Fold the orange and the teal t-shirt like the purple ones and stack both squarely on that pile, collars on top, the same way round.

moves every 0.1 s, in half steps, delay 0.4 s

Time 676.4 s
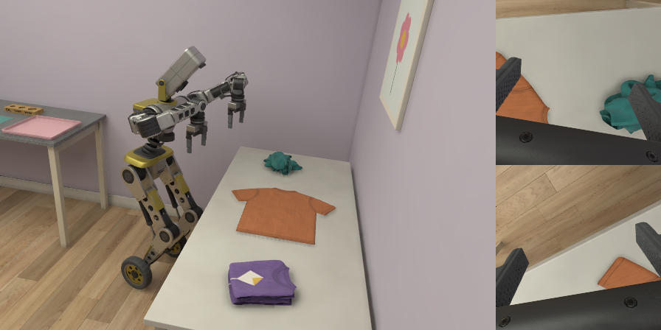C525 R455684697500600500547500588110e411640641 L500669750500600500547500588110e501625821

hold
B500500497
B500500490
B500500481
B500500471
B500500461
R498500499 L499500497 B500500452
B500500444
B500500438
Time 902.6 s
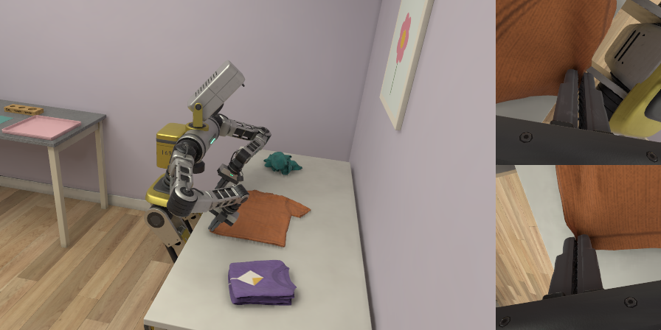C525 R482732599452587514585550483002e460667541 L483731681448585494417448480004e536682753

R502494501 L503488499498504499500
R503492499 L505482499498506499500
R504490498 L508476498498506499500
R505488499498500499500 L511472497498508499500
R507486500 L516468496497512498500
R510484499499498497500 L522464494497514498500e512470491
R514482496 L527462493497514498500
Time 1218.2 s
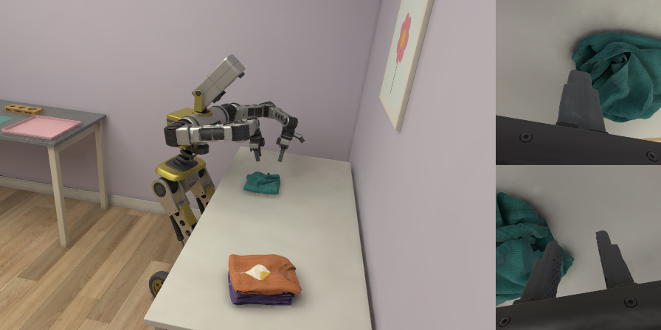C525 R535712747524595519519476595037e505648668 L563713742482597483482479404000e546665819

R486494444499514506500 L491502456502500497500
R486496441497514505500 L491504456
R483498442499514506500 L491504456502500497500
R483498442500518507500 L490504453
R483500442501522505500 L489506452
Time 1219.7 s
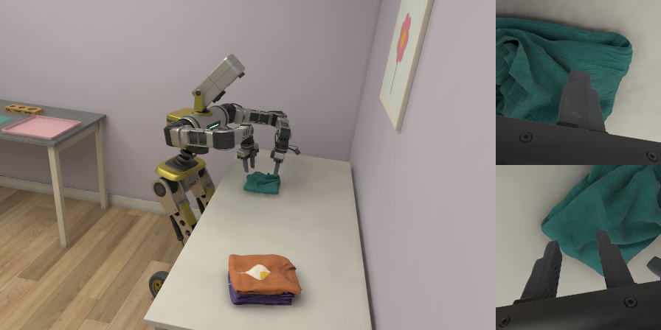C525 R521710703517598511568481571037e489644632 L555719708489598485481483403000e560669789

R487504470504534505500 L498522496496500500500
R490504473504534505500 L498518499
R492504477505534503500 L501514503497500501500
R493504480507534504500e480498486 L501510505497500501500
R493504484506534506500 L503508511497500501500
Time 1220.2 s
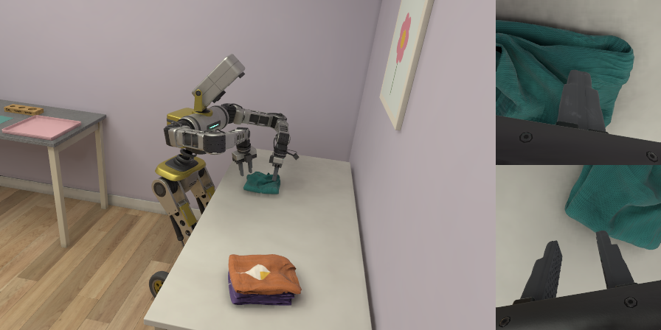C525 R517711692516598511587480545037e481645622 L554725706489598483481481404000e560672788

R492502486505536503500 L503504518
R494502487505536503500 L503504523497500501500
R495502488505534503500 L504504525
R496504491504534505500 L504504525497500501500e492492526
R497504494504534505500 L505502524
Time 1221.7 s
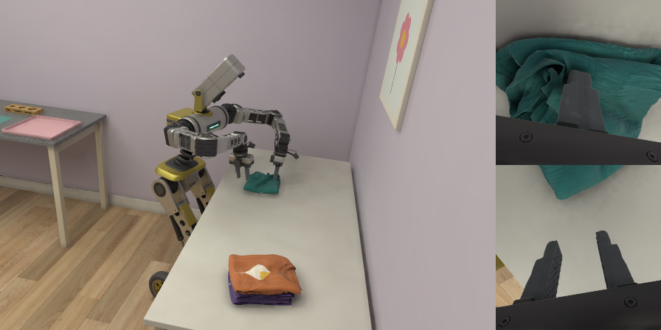C525 R514713685516598512587491452037e473647616 L557729720488597478482476405000e555672804

R503504506507532504500 L505502524
R505504507507530504500 L505502524
R506504510507530504500 L505502524
R505504512505532503500 L504502525
R505504512504532505500e513496510 L504502525
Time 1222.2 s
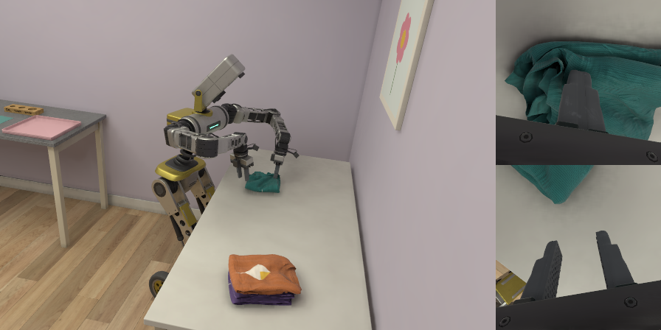C525 R515714686516598512570497428037e473647616 L558730726488597478481476405000e553671809

R505504512506532506500e511496509 L505502524
R506504513507532504500 L505502524
R506506513507532504500 L506502522
R505506515505530503500 L503500518
R506506513505530503500 L504496516503500499500
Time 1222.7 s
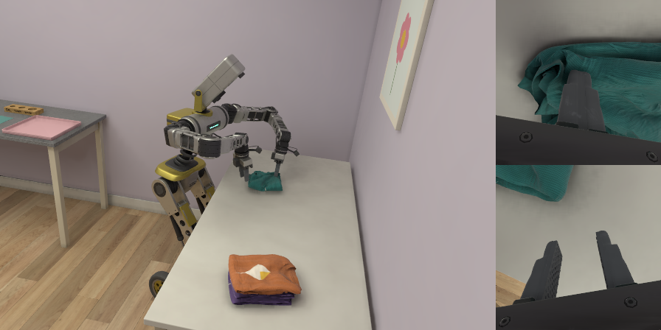C525 R516715689516598513545505411037e476648618 L559730733488597478481476405000e549670814

R506506513505532503500 L504492516
R506506513506532506500 L505486515503500499500
R506506513504528505500 L504484514
R507506511504526505500 L503482511502500501500
R506506510503522502500 L502484508503500499500
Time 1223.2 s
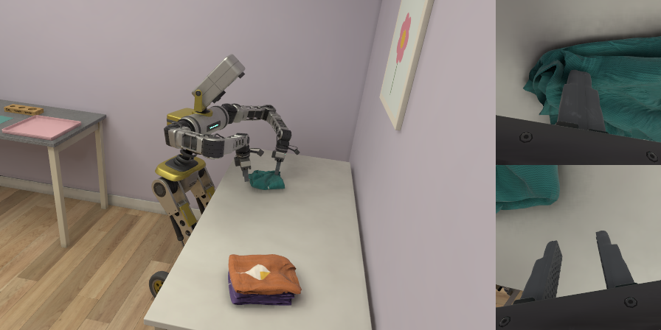C525 R518717692517598514517511402037e479649620 L560730738488597479481477405000e547669818

R504504509503518502500 L503486506503500499500
R503504506503514502500 L501488505
R502502504502510501500 L501490503
R501500503
hold
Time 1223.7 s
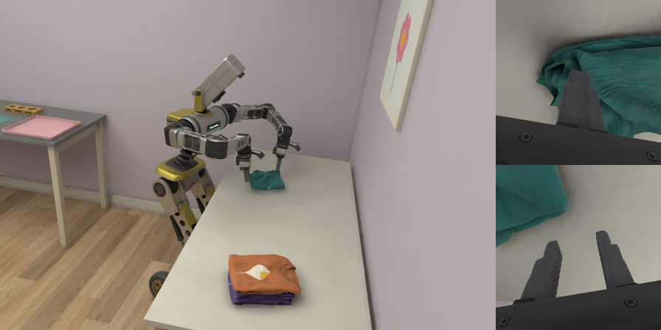C525 R519719696517598514492516402037e483651623 L561726741489597481481479404000e545668820

R500500500500500500500
hold
L502498501502500501536
R502500501500498500500 L503488499504498500500
R503500502500496500500 L506476497507494500500
R505502503500492500500 L508464491510490499500
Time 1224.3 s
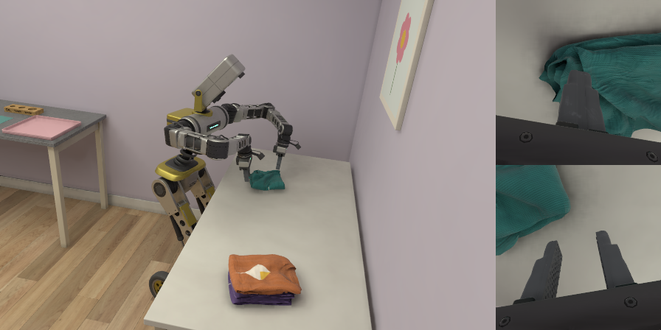C525 R520719697517598514485517403037e484651624 L561724742489598481481479404000e545667821

R505502503500490500500 L512458484514488499500
R507500504500488500500 L512470475516486500500
R509500505500486500500 L508488466517486503500
R511502504500486500500 L505500455518484506500e539498428
R513502505500488500500 L505502443516484505500e538496422
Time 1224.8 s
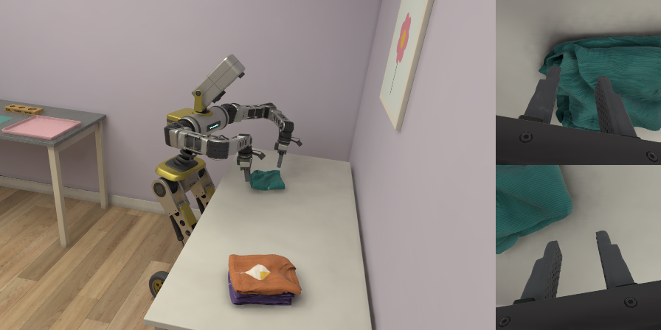C525 R521719697516598515489517402037e484652624 L563718740490599487487486402036e547666818

R515502506500488500500 L504500433517484503500
R516500505502486501500 L502500429517484503500
R517500503502486501500 L500500428516484505500
R519502504500488500500 L500502433516486505500
R519504504500488500500 L499512442512488503500
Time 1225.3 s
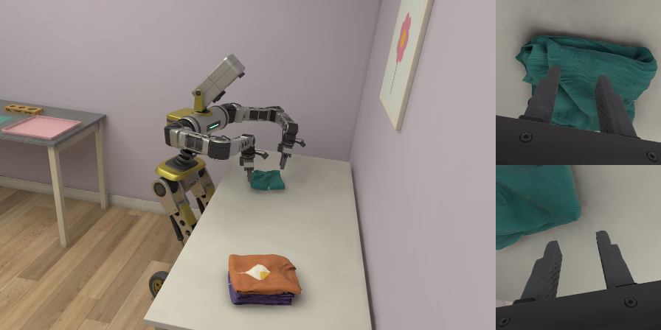C525 R524719698514598516501516401037e485652625 L565715728488599501501501400036e557666801

R517504503500488500500e506500506 L498522448509490501500
R515502502500492500500e507498508 L499524462505492499500
R512502500500494500500e504502505 L498520476503494499500
R506502501e502504501 L500512488
Re500496500
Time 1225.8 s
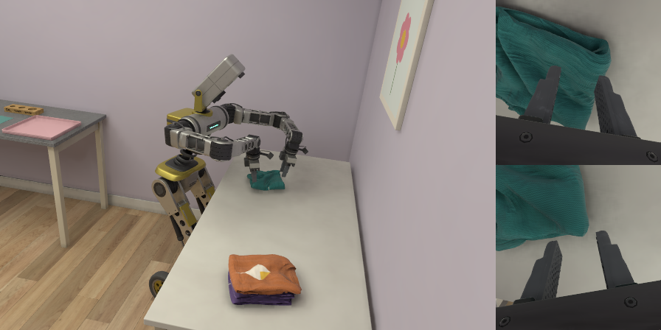C525 R528720699511598519514517402037e487654627 L565717710484598514514516402036e562666776

hold
hold
R499510502 L500510500
R501520503 L499520502
R501526503 L499526502
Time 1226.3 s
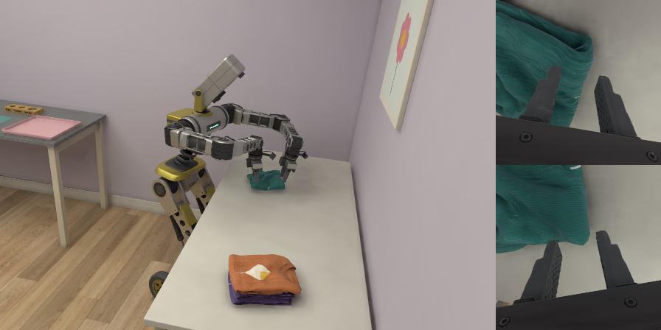C525 R531720699511598519517517403037e489654628 L564721706483597515518518403036e562668769

R501526503 L499524502
R500524504501500498500 L499524502
R500524504 L501524503
R501526503 L502526501
R501526503 L500526500
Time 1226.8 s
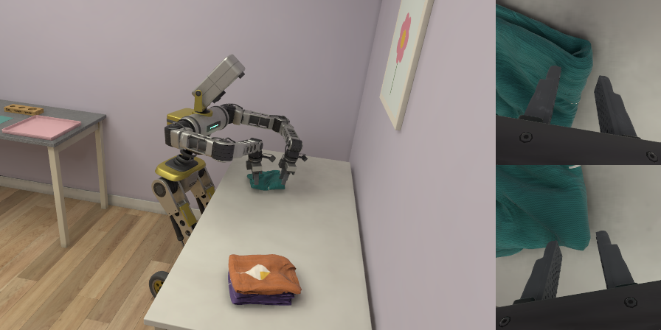C525 R530725700510598519517517403037e489656629 L564725706483597515518518403036e562669769

R500524504 L500524500
R500522504 L499522502
R501514503 L499514502
hold
hold
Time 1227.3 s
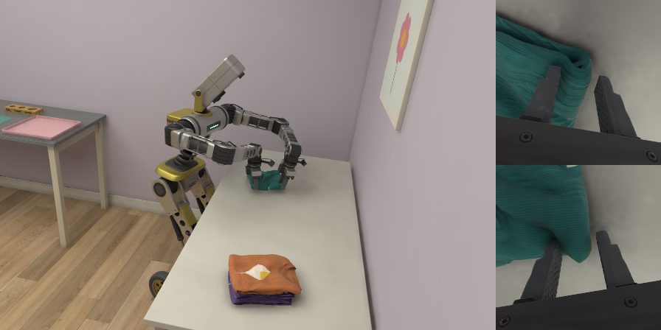C525 R531732701511597519517517403037e490660630 L564732706483597515517518403036e562672769

hold
hold
R500502500 L500502500
R500504500 L500504500
L500506500
R502504501 L499506502
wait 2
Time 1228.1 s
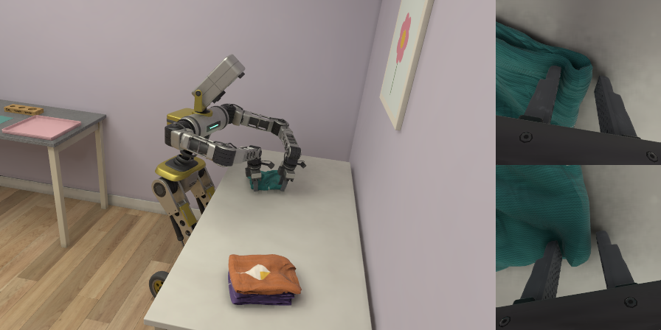C525 R531734702511597519517517403037e491661630 L564734706483597515517518403036e561674769

L500502500
hold
R500500500500500500464 L500502500498500499464
R499500502 L499502502
R500500504 L500502504
R500502504 L499506506
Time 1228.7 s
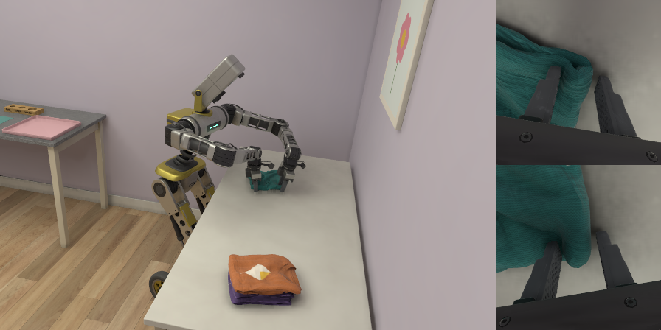C525 R531735702511597519517517403037e491662631 L564735707484597515518518403036e561674769

R499502506 L498506508
R499502509 L499504509
R499502509 L499504509502500501500
R498500508 L499504509
R498500508 L498504508
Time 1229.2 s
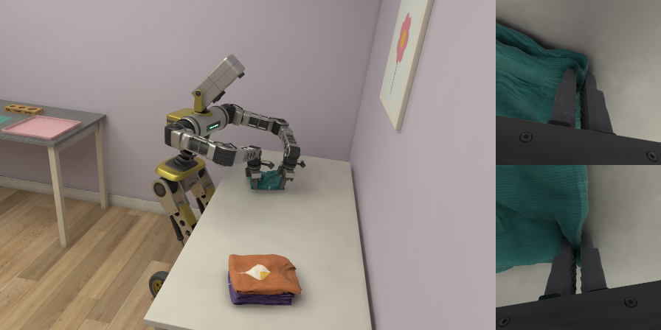C525 R531735702511597519517517403007e491662631 L564734707484598514518517403006e561674770

R500502504
R501504503 L500504504
hold
hold
R500496500 L500498504
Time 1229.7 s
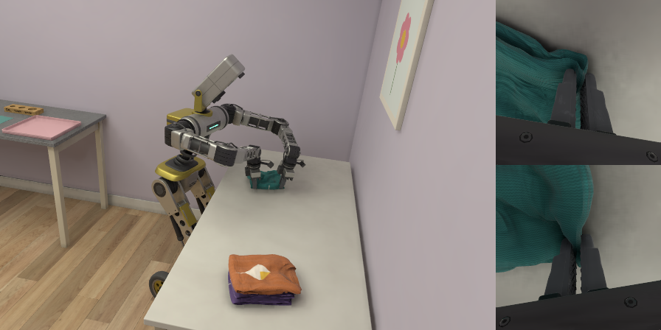C525 R530734704511597519517517403007e492662632 L564734709484598514518517403006e561674772

R499488502 L500492504500502500500
R501480503500502500500 L500484504
R499476502497502501500 L500478504500502500500
R498470503497502501500 L500472504499504502500
R499464506498504499500 L500466504
R499460506 L500462507497502501500
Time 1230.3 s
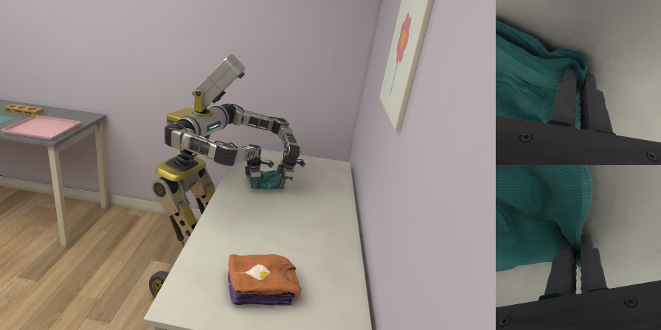C525 R530733705511597519517517403007e492661632 L564733709484598514517517403006e562673773

R497456510497502501500 L498458511
R497450517495500501500 L498454515496500500500
R497446521494498499500 L497452517496500500500
R495444525494498499500 L497450521496500500500
R494444527494500499500 L494448522494500499500
